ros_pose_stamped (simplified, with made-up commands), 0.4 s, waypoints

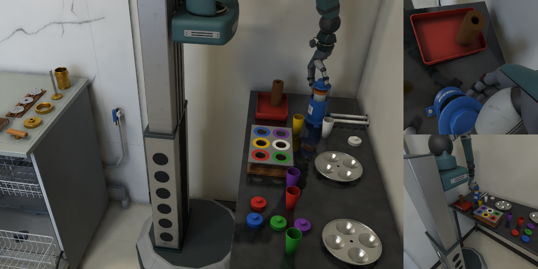R 484 154 1021, 30 -52 -80, -41 69 -60, 66, tips 16 6 125, 22 86 126, 4 88 125. Camera 242 -1271 1766, -13 80 -58, 99 16 0
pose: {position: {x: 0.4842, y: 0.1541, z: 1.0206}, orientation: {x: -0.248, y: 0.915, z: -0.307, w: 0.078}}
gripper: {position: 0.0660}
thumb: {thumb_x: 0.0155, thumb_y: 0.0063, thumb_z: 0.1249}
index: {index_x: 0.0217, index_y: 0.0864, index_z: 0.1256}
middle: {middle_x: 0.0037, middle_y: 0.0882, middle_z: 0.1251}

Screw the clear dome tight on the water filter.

pose: {position: {x: 0.4921, y: 0.1549, z: 1.0193}, orientation: {x: 0.187, y: 0.930, z: -0.311, w: -0.063}}
gripper: {position: 0.0513}
thumb: {thumb_x: 0.0166, thumb_y: 0.0351, thumb_z: 0.1219}
index: {index_x: 0.0206, index_y: 0.0650, index_z: 0.1236}
middle: {middle_x: 0.0040, middle_y: 0.0744, middle_z: 0.1238}
